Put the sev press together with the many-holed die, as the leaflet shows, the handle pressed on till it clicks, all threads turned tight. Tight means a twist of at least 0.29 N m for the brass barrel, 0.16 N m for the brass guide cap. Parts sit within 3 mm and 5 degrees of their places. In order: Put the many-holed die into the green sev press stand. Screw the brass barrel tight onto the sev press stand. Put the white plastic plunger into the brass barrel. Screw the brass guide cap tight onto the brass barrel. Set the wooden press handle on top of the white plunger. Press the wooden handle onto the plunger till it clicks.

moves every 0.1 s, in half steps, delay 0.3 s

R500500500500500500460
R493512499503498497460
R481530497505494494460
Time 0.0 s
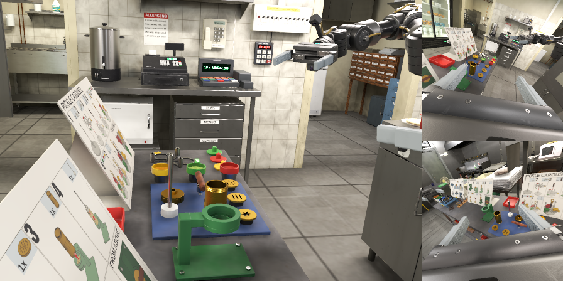C516 R554518489433524429427501569110e660486557 L565525362463515592592492538110e634548269

R464556494512490490466
R447580492519486485500
R437594491522484482500
R435602492523484481500
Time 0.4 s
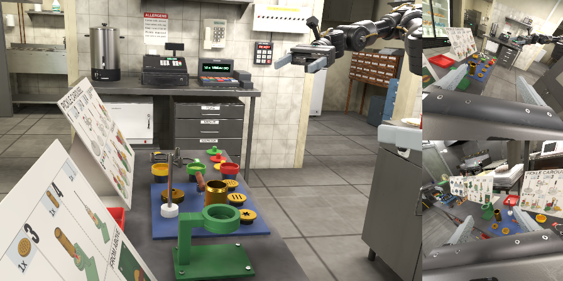C516 R552521488436527428426501567080e657486558 L565525361463514592592492538110e634548269

R437600491525484482500
R439602490526484483500
R437598491526484483500
R436600493528484485500
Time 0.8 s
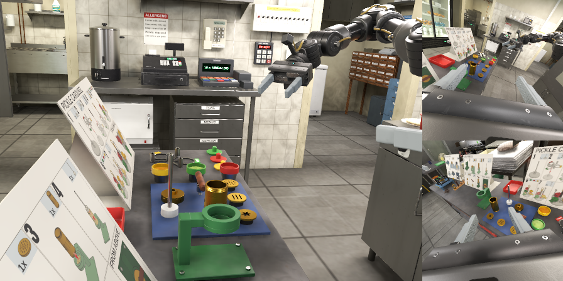C516 R540539487447544427419501559067e636487562 L565525362463515592592492538110e634549269

R437600494528482485500
R440600494526482486500
R450596495522486488500
R466592496517492494500
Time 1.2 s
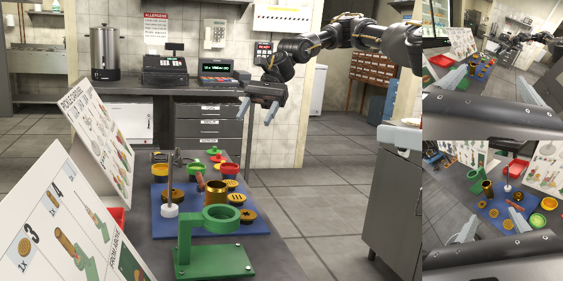C516 R528558485461561431413500549067e612495562 L565525362463515592592492538110e634548269

R483582498511496497500
R494566500
R499544501
hold
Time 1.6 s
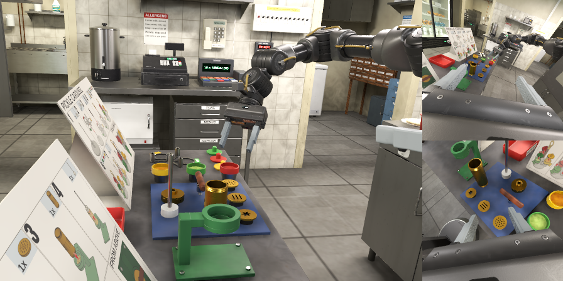C516 R519577484471572437409500542067e593507557 L564525362463515592592492538110e634548269

hold
hold
hold
hold
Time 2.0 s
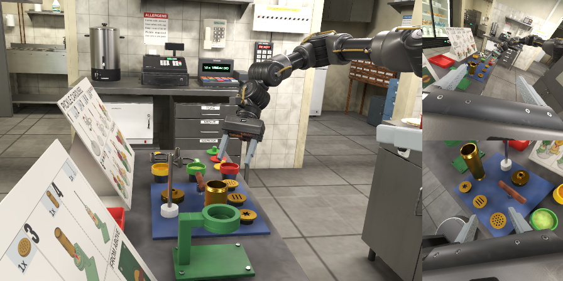C516 R519584484472573438409500541067e590510555 L565525362463515592592492538110e634548269

R496520504
R495540506
R494562503
R494566497
R495558493
R497538494
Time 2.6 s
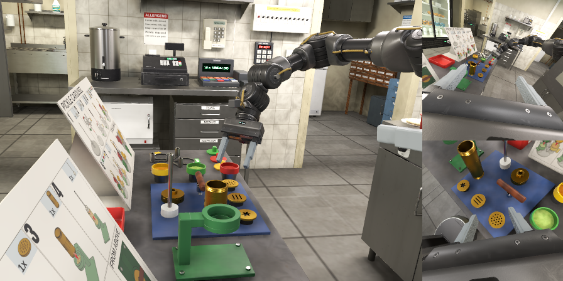C516 R518588485472573438409500541067e589512555 L565525362463514592592492538110e634549269

R498518496
hold
hold
hold
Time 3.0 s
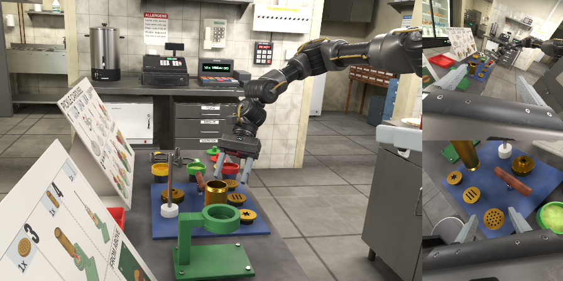C516 R517598484472573438409500541067e586517553 L565525362463515592592492538110e634548269

R500500500500500500460
R500500500500500500460
R500500500500500500460
hold
R500500500500500500460
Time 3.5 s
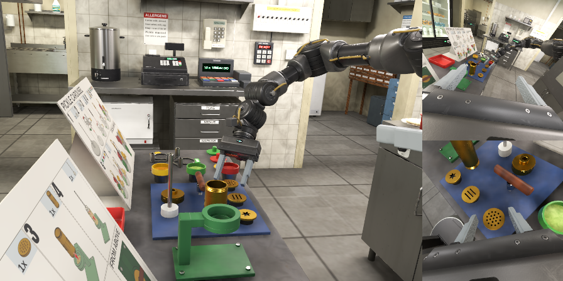C516 R517599484472573438409500541067e586517553 L565525362463515592592492538110e634548269

R500500500500500500490
R500500500500500500490
R500500500500500500490
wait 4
R501476499
R503448494500502500500
R507420474500506500500
R513412450500512500500
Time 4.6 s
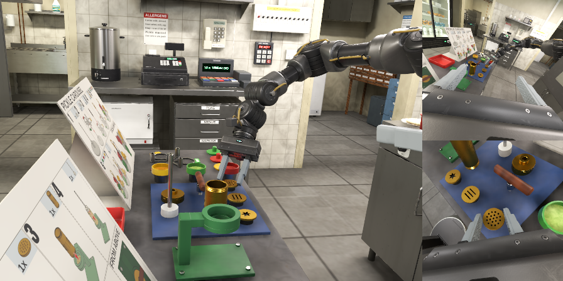C516 R517599484472573438409500541047e586517553 L565525362463515592592492538110e634549269

R518418421500518500500
R520430404500522500500
R518442392500524500500e459512479
R515448389500526500500e439520466
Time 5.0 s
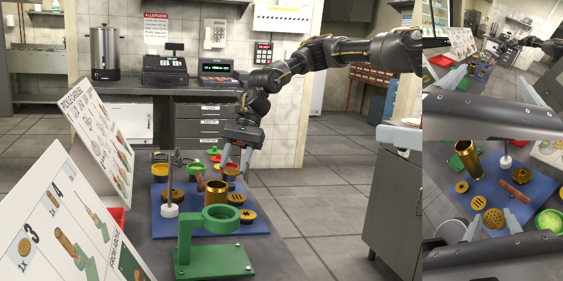C516 R518587480469573439411500545047e588513554 L565525362463515592592492538110e634549269

R509456386499526499500e417530446
R505464385499528499500e398534425
R499472383500528500500e378526393
R493478380501530501500e364518364
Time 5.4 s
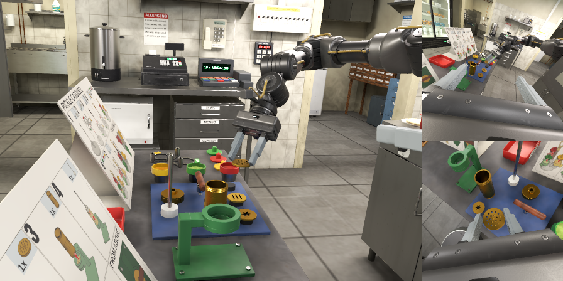C516 R522575460460573445419500559047e582514551 L565525362463515592592492538110e634549269

R486484379500530500500e366502339
R482492378500530500500e375472320
R478500382500530500500e394440313
R475508388501528501500e414424315
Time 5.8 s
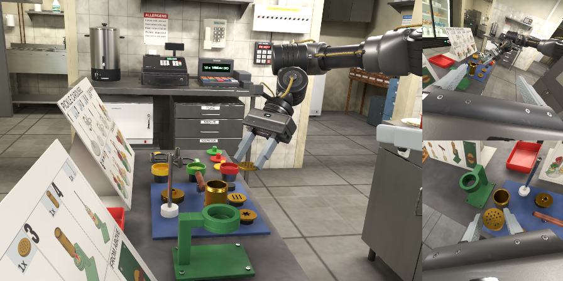C516 R522569438451573453431500573047e560519533 L565525362463515592592492538110e634548269

R478520415503522500500e447442354
R483530444501516499500e472466404
R493524475e488486454
Re496496483
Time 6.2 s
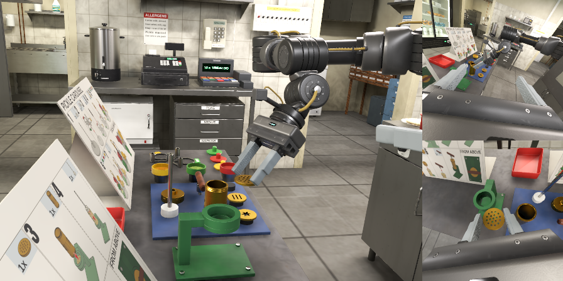C516 R518569415442573463446501584047e539511499 L565525362463515592592492538110e634549269

R500500503500500500500
hold
R501500499
R493502493
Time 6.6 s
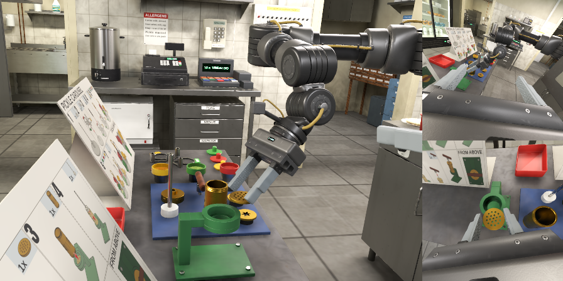C516 R516573408440573467452500588047e536507486 L565525362463515592592492538110e634549268

R475506485
R459512479
R449516475
R457518476
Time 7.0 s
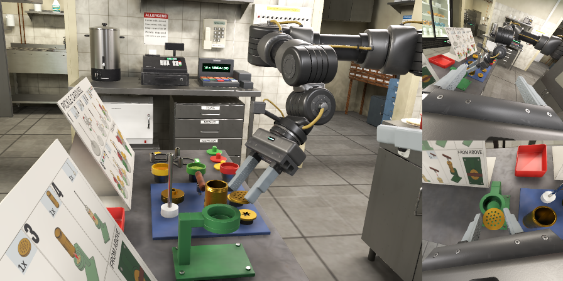C516 R516573408440573468452500588047e536507486 L565525361463514592592492538110e634549268

R472522486
R490520493
hold
hold
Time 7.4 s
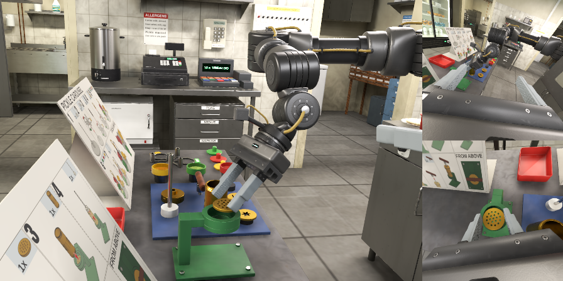C516 R507576403440574468452500588047e536511485 L565525362463515592592492538110e634549268

hold
hold
R500500500500500500513
hold
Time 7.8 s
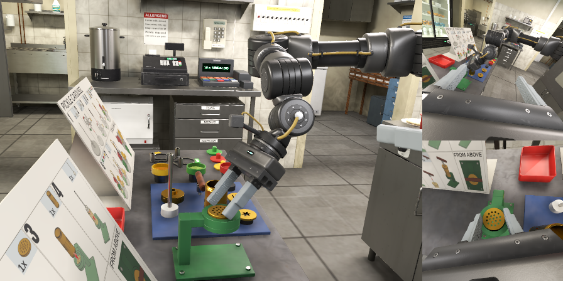C516 R506578402440573468452500588047e536513485 L565525362463515592592492538110e634549268

hold
hold
hold
hold
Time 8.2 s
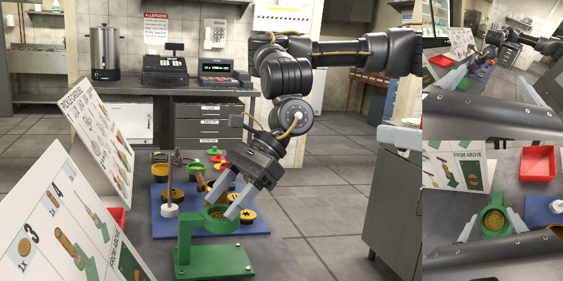C516 R506578402440573467452500588060e536513485 L565525362463515592592492538110e634549268

R501478501
R500456506506494500516
R500448524530474497500
R499460545554452495500e500412500
R500476562569432490500e504408504
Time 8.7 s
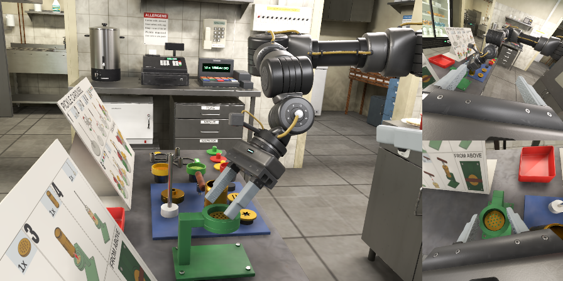C516 R506576403440573467452500588060e536513485 L565525362463515592592492538110e634549268

R499488569572422487500e507420507
R502494572567414480500e510428507
R502496572560412476500e510438501
R503494571551406471500e511442500
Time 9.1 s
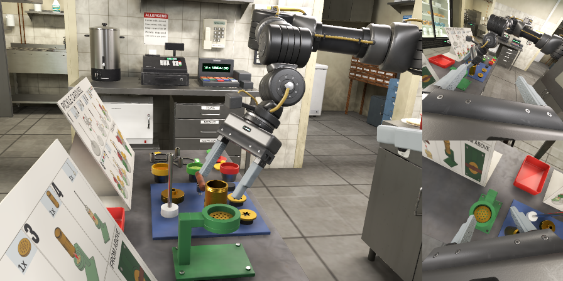C516 R506569411453585477426476563076e536498486 L565525361463514592592492538110e634549268

R503498568543404468500e511446491
R503504568532404465500e508460488
R503512562524412465500
R503530544514438472500
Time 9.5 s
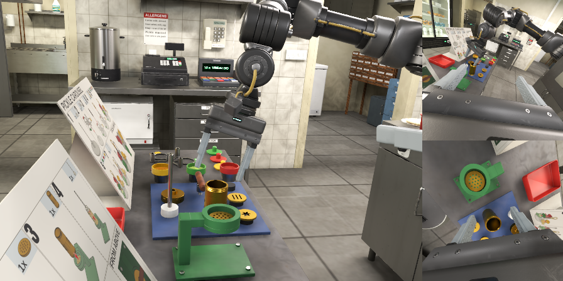C516 R506569425477597491403477499076e538486487 L565525362463514592592492538110e634549268

R501542523507466487500
R502536507
hold
R500502500
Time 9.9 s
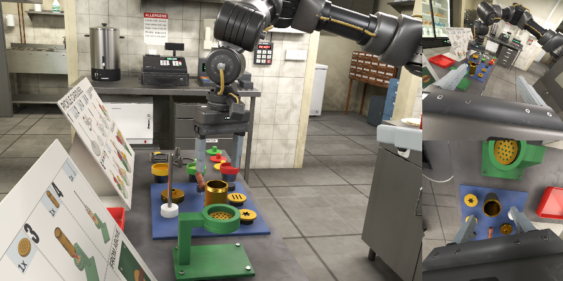C516 R507572435499600499414499449076e539482484 L565525362463515592592492538110e634549268

hold
R500500500
R500508500
R501522499501500499500
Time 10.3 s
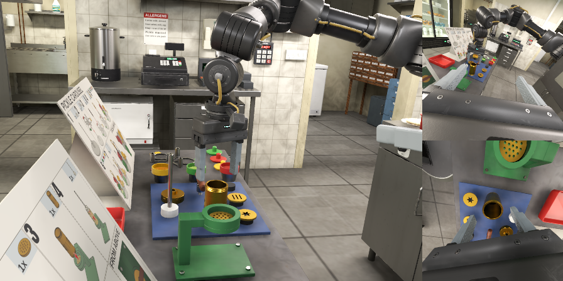C516 R507575436500600500415500447076e538484484 L565525362463515592592492538110e634549268

R501538499
R501550499
R500548500
R500536500
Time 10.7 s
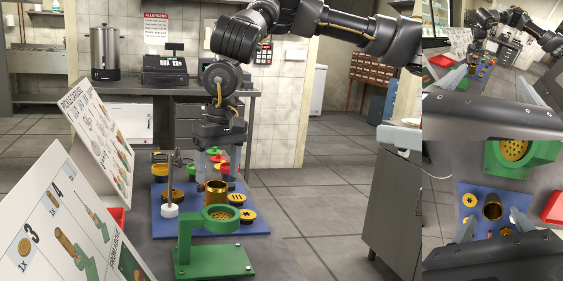C516 R507578436500600500415500447076e538485483 L565525362463515592592492538110e634549268

R499520501
hold
hold
hold
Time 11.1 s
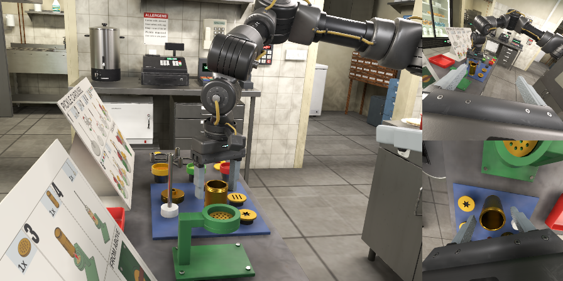C516 R507586435500600500415500447076e537491482 L565525362463515592592492538110e634549268

R500500500500500500460
R500500500500500500460
R501500499500500500460
R501500499500500500460
R500500500500500500460
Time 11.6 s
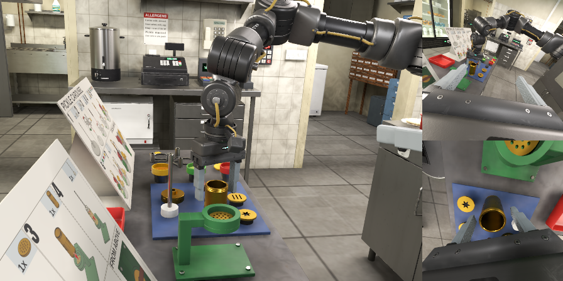C516 R507587435500600500415500447075e537491482 L565525362463515592592492538110e634549268

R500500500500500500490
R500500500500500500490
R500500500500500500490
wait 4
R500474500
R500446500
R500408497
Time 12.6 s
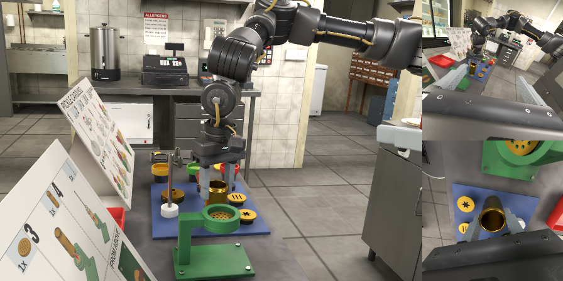C516 R507587435500600500415500447049e536491482 L565525362463515592592492538110e634549268

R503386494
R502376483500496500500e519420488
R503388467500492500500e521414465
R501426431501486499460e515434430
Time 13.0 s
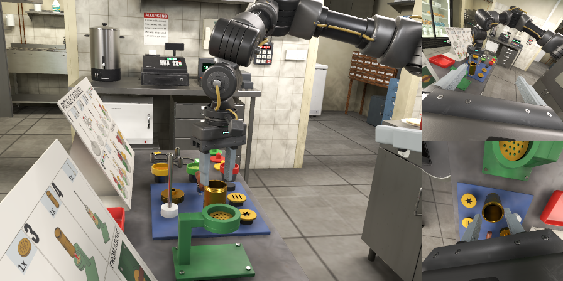C516 R506576435500600500415500447050e538486483 L564525362463515592592492538110e634549268

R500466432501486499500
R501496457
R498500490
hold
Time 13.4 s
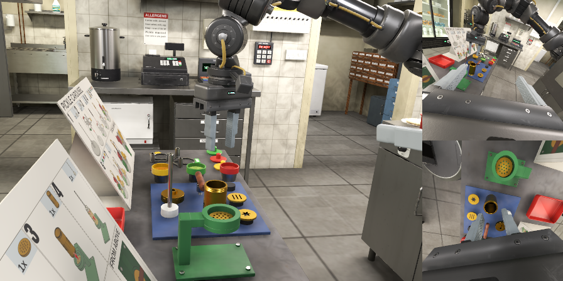C516 R507557427500600500419500442032e541471477 L565525362463515592592492538110e634549268

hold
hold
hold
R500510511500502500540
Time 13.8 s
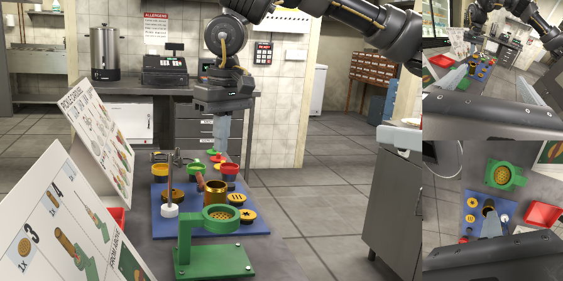C516 R507557424500600500420500440000e541470472 L565525362463515592592492538110e634549268

R500526530500506500540
R501558550500510500540
R500582554500510500540
R500586541500508500540
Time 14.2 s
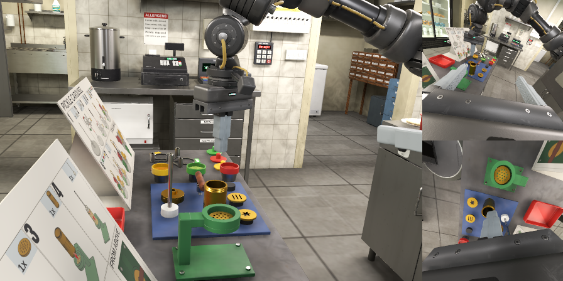C516 R507558425500600500419500441002e541471473 L565525361463514592592492538110e634549268

R500570521500504500538
R502540504
R501516499
hold
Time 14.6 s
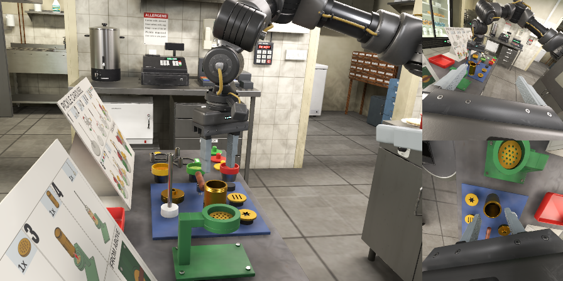C516 R507572434500600500416501446059e539479480 L565525362463515592592492538110e634549268

hold
hold
R496514507
R495528512
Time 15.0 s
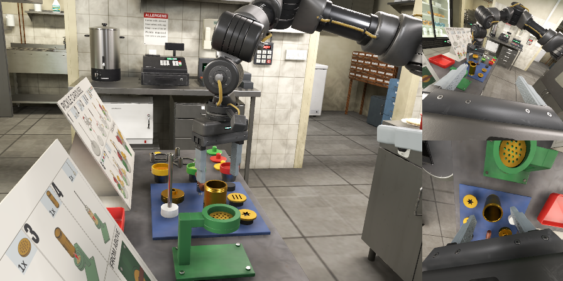C516 R507576434500600500416500446076e538482480 L565525362463514592592492538110e634549268

R496544513
R499548507499500501500
R500544503
R500530500
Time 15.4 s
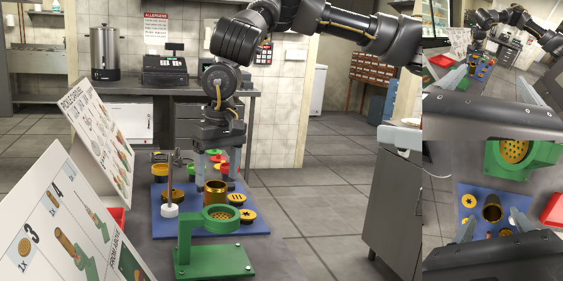C516 R506579435500600500416501446076e538484481 L565525361463514592592492538110e634549268

R501514499
hold
hold
R500500500500500500460
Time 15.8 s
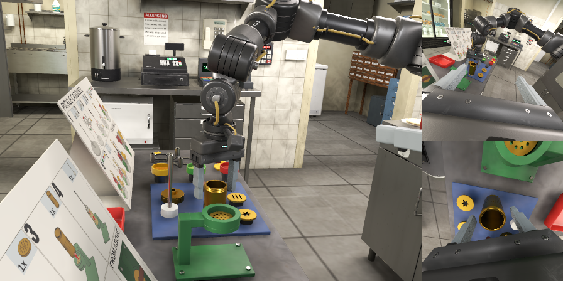C516 R506586436500600500416500446076e537489481 L565525362463515592592492538110e634549268

R499500501500500500460
R500500500500500500460
hold
R500500500500500500460
R500500500500500500460
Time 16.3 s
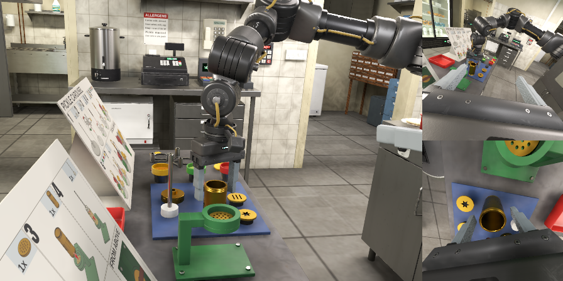C516 R506587435500600500416500446076e537489481 L565525362463515592592492538110e634549268

R500500500500500500490
R500500500500500500490
R500500500500500500490
hold
hold
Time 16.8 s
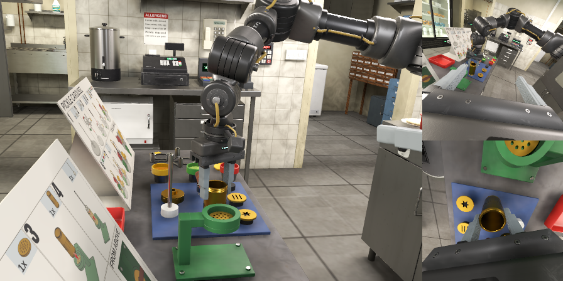C516 R506587435500600500416500446049e537489481 L565525362463515592592492538110e634549268

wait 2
R500474500
R500446500
R500408497
R503384494
R502372483500498500500
R501382466500494500500
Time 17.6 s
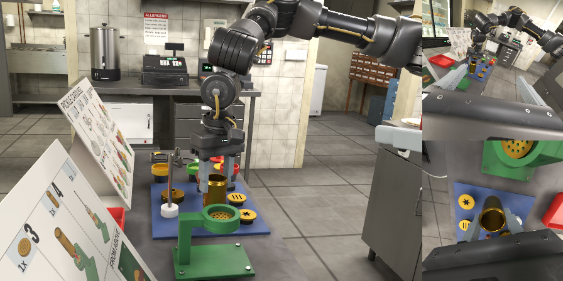C516 R506581435500600500416500446049e537487482 L564525362463515592592492538110e634549268

R501420431500486500500
R504460398500478500500e503472405
R504486374500474500500e502488382
R505496377500476500500e505498382
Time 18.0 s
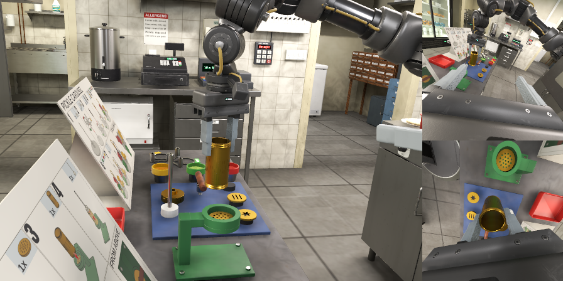C516 R506559431500600500417500444049e541474480 L565525362463515592592492538110e634549268

R503510405500482500500
R503522440499488501500
R502520477499494501500
hold
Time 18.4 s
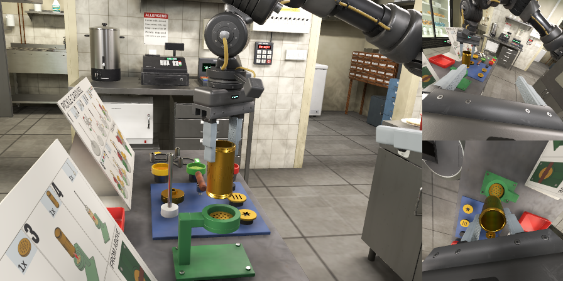C516 R507556409501600500427500432049e542471461 L564525361463514592592492538110e634549268

hold
R501496499
hold
hold
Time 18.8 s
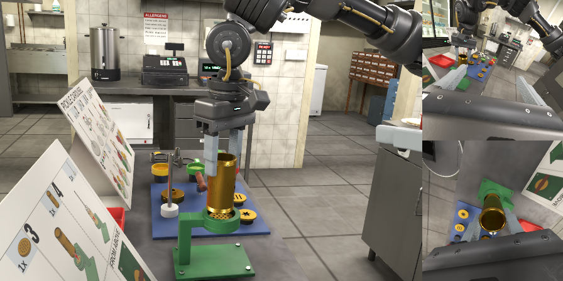C516 R507560404500600500430500429049e542473453 L564525362463515592592492538110e634549268

R503500500
R504504498
R506506497
R504506496
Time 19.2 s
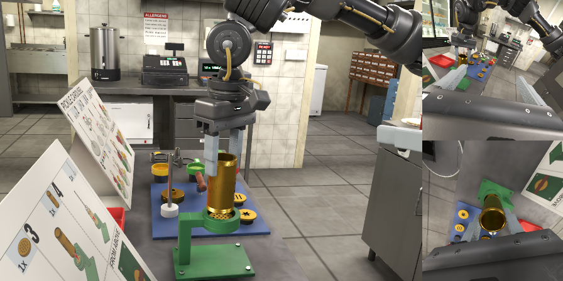C516 R507560403500600500430500429049e542473453 L565525361463514592592492538110e634549268

R503506497501500501500
R501506501
R501508501
R501508501
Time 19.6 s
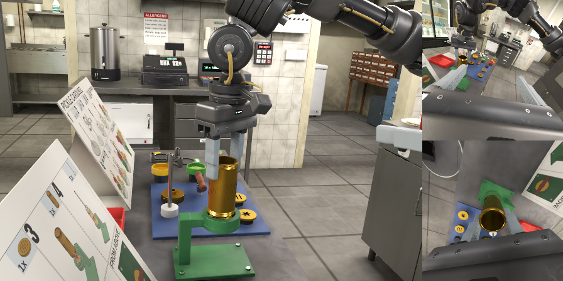C516 R508561403500600500430500429049e541474453 L565525362463515592592492538110e634549268

R501510501
hold
hold
R500504500
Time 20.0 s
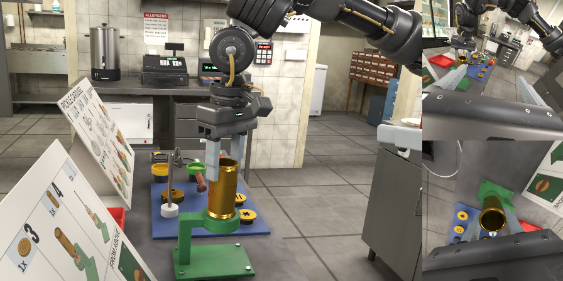C516 R508562403499600500430499429049e541474453 L565525362463515592592492538110e634549268

R501500501
hold
R503500506
hold
R505500507501500499500
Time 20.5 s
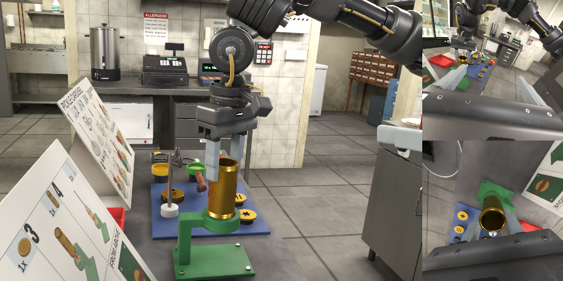C516 R508562403499600500430499429049e541474453 L565525362463515592592492538110e634549268

R501498501
R500500500
R501502499
R500504497
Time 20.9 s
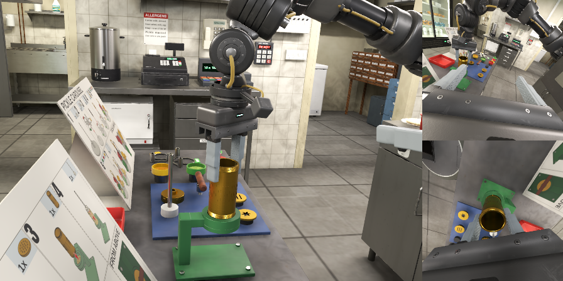C516 R508562404499600500430500429049e541475454 L565525362463515592592492538110e634549268

hold
hold
hold
hold
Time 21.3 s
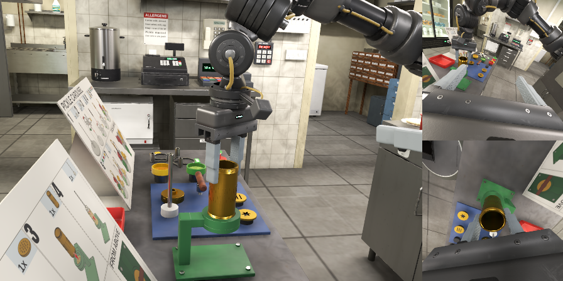C516 R508563403500600500430500429049e541475453 L565525361463514592592492538110e634549268

R501502501500546500500
R500502500500592500500
R500502500500622500500e496514502
R500502500500626500500e500504497
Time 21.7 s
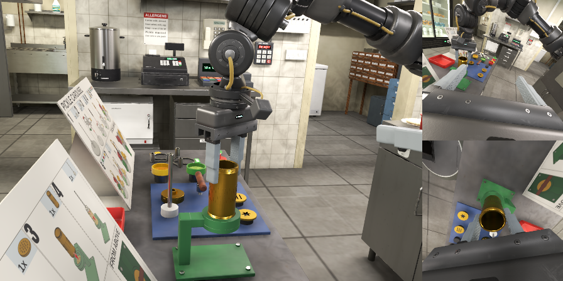C516 R508563403500600500429500430049e541475453 L565525362463515592592492538110e634549268

R500502500500626500500e500502500
R500502500500626500500e500500500
R500502500500626500500e499502499
R501502499500626500500e500500500
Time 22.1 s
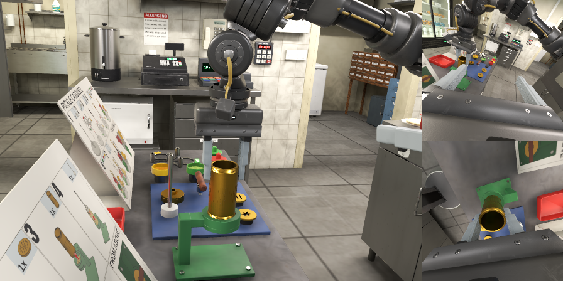C516 R508563403500600500400500500049e540477453 L565525362463515592592492538110e634549268

R501502499500626500500e500500500
R501502499500626500500e499504501
R501502499500624500500e499502501
R501502499500626500500e499504501
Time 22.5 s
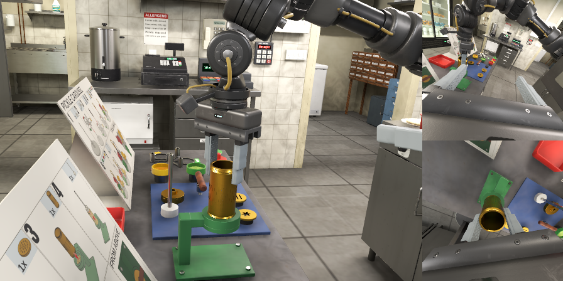C516 R508563403500600500432500574049e540477453 L565525362463515592592492538110e634549268

R501502499500626500500e500500500
R501502499500626500500e500500500
R501500499500626500500e499502501
R501500499500626500500e500500500
